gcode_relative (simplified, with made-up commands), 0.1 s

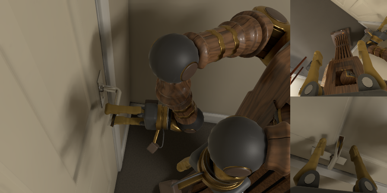R 425 -350 1021, 74 -67 -9, 13 1 99, 68. L 429 -32 1239, 0 0 -100, 0 -100 0, 100. Camera 620 11 1827, -32 -38 -87, -80 60 3

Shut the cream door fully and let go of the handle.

T1 G91 G1 X-8.2 Y8.2 Z1.1 A-0.1 B0.0 C-0.2 S72.3
